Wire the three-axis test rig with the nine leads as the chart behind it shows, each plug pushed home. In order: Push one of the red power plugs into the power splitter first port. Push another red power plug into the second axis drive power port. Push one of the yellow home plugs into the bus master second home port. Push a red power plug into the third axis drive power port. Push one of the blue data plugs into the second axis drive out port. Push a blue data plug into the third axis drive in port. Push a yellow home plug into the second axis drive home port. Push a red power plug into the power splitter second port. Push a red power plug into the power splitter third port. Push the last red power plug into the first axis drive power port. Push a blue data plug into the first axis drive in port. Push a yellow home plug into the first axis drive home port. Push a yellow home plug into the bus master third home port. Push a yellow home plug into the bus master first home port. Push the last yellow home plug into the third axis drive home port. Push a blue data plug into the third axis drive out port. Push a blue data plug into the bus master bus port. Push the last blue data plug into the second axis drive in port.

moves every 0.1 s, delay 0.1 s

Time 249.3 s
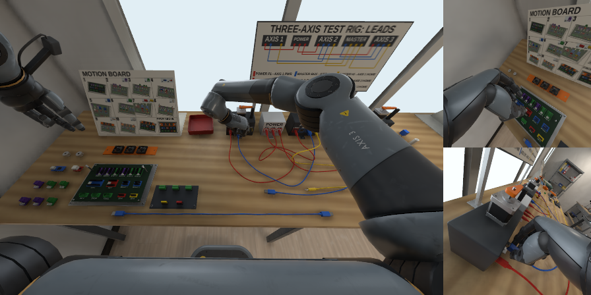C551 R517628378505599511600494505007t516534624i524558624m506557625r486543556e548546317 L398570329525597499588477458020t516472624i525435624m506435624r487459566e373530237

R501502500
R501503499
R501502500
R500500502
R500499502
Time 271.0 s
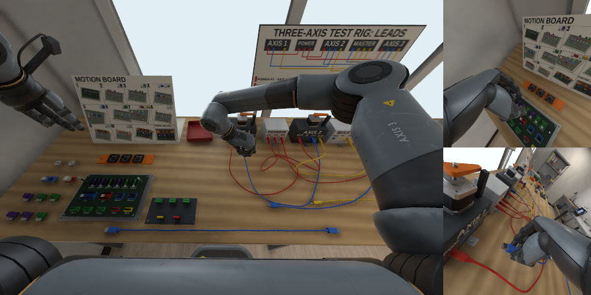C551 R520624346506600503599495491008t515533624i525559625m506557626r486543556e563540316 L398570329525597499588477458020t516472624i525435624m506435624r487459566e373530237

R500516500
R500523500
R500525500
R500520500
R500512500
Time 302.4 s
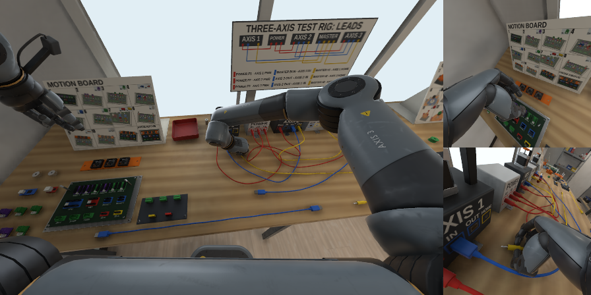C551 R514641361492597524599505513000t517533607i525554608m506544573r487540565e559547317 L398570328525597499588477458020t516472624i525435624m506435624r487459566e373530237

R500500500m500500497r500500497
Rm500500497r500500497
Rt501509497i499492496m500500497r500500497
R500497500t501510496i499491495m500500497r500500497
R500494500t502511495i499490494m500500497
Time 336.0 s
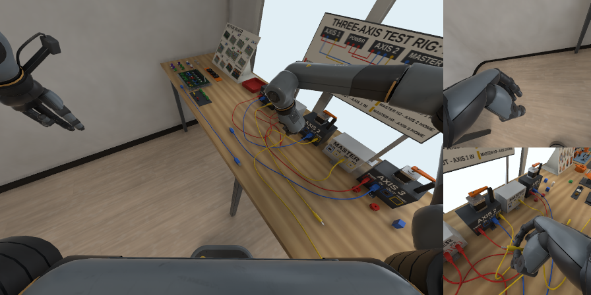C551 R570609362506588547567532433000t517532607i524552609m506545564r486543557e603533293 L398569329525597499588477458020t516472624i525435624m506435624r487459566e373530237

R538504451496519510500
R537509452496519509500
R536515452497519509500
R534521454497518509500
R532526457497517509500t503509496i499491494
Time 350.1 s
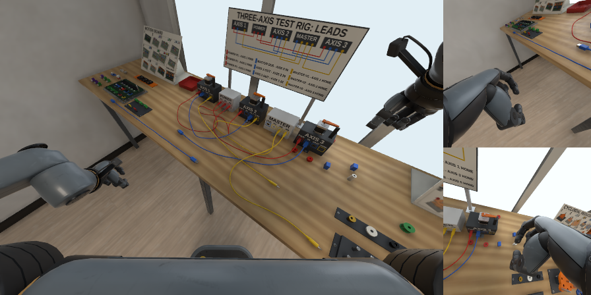C551 R598570326476597500589522540006t517530607i525562609m506544575r487540566e620526233 L410621315521597514572495430011t517473608i526435609m506456575r487460567e375537221

B493501419
R500500500 B493501416
L500500500 B493501414
B493501414
B492501413
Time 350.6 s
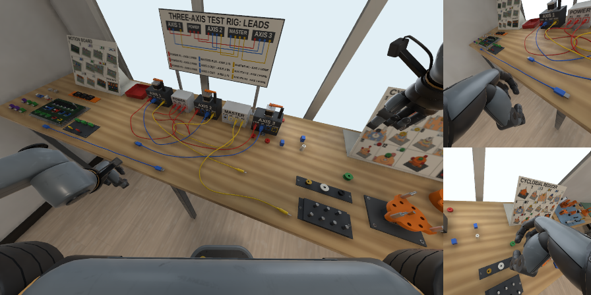C551 R598570326476597500589522540006t517530607i525562609m506544575r487540566e619526233 L410621315521597514572495430011t517473608i526435609m506456575r487460567e375537221

B492501413
B492501413
B493501415
B493501417
B493501419
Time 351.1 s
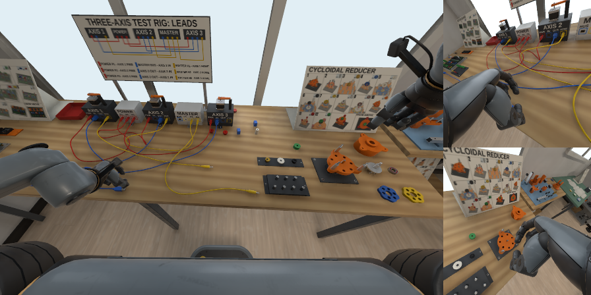C551 R598570326476597500589522540006t517530607i525562609m506544575r487540566e619526233 L410621315521597514572495430011t517473608i526435609m506456575r487460567e375537221

B493501421
B494501425
B494501429
B494501434
B495501438
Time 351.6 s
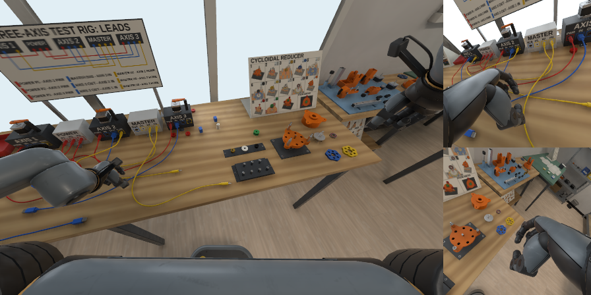C551 R598570326476597500589522540006t517530607i525562609m506544575r487540566e619526233 L410621315521597514572495430011t517473608i526435609m506456575r487460567e375537221

B495500443
L499500500 B496500448
R499500501 B496500454
B497500459
B497500466
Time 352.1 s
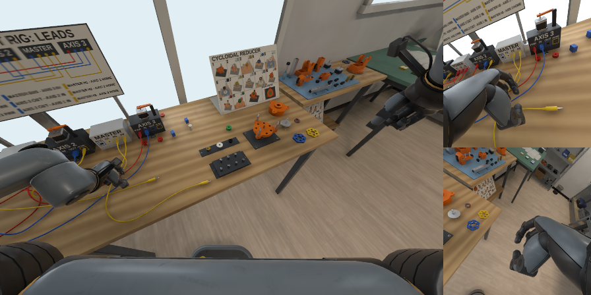C551 R598570326476597500589522540006t517530607i525562609m506544575r487540566e619526233 L410621315521597514572495430011t517473608i526435609m506456575r487460567e375537221

B498500472
L500500499 B498500479
L499500499 B499500485
R499499501500499500500 B499500492
hold
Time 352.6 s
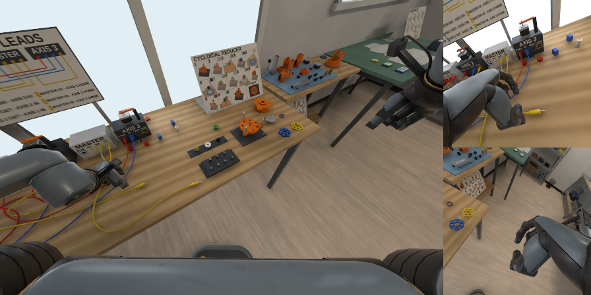C551 R598570326476597500589522540006t517530607i525562609m506544575r487540566e619526233 L410621314521597514572495430011t517473608i526435609m506456575r487460567e375537220

hold
hold
L498507498500499500500e499496505
L496512495e499492507
L497509496500499499500
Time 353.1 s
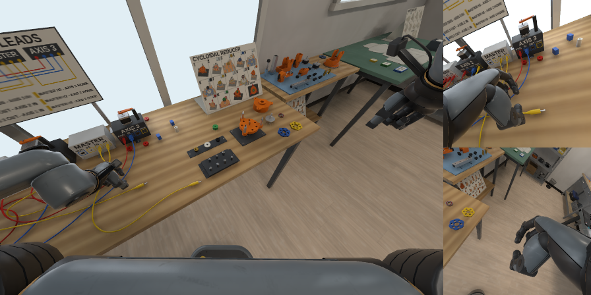C551 R598569327476597500589522540006t517530607i525562609m506544575r487540566e620526233 L409624314521597515572495431011t517473608i526435609m506456575r487460567e375535222

hold
L500501500
hold
L500500500
hold
L501500500
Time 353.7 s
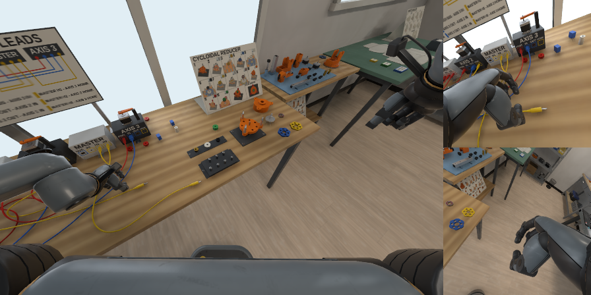C551 R598570327476597500589522540006t517530607i525562609m506544575r487540566e620526233 L409625313522596515573494431011t517473608i526435609m506456575r487460567e375535222

hold
hold
L504507501e497495516
R501500499 L508514502500499501500e493491532
L511521504e491492543
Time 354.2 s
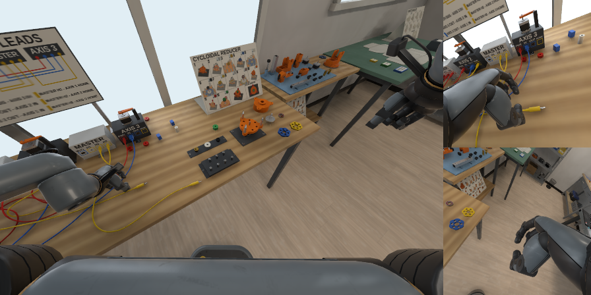C551 R598569326476597500589522540006t517530607i525562609m506544575r487540566e620526233 L411628314521597515573494432011t517473608i526435609m506456575r487460567e374533229

R500500501 L512523504e494494550
L510525503500499500500
L508525502
L505518501
L502509500e500503513
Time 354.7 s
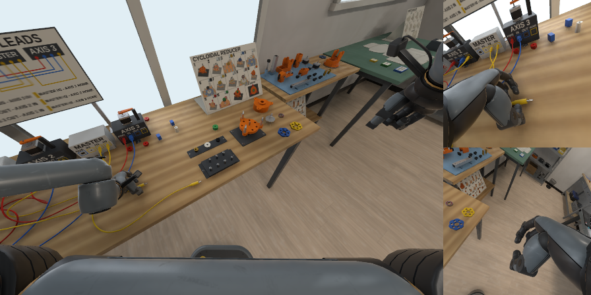C551 R598570326476597500589522540006t517530607i525562609m506544575r487540566e620526233 L416640315521597515574494433011t517473608i526435609m506456575r487460567e373531253

L500503500
hold
R499500500
hold
R500500500
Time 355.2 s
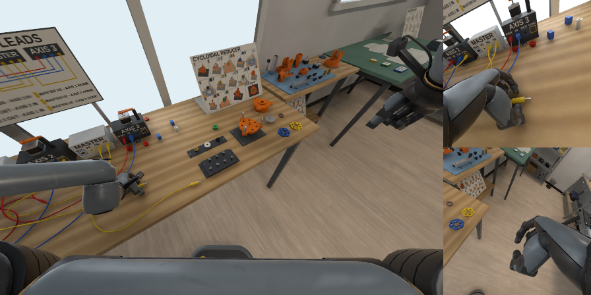C551 R598570326476597500589522540006t517530607i525562609m506544575r487540566e620526233 L416641315521597515574494433011t517473608i526435609m506456575r487460567e372532254

hold
Lt500497500i500502500
L499500499500496500500t500495500i500504500
L498500498500493500500i500505500
L498500499i500505500
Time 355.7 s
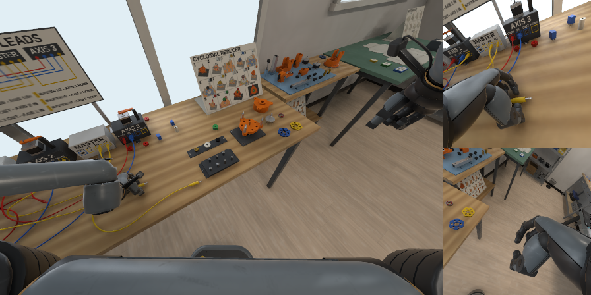C551 R598570326476597500589522540006t517530607i525562609m506544575r487540566e620526233 L415641315521597516577494437005t518469607i525438609m506456575r487460567e373532255

Li500505500
Li500505500
Lt500498500i500505500
Lt500497500i500505500
Lt500501500i500501500
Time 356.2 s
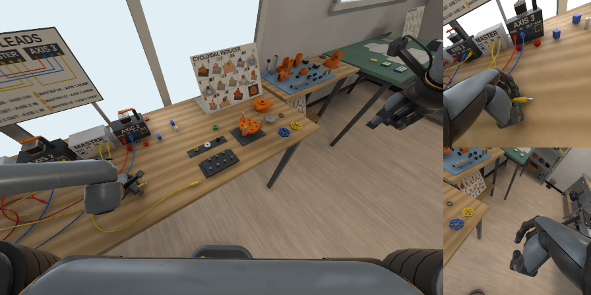C551 R598570326476597500589522540006t517530607i525562609m506544575r487540566e620526233 L415641315520597516578494437000t518467608i525445609m506456575r487460567e373532255

Lt500498498i500502498m500500499r500500499
Lt501495497i500504496m500500497r500500497
Lt501492497i500506496
Lm500500497r500500497
Lt501495499i500504499m500500497r500500497
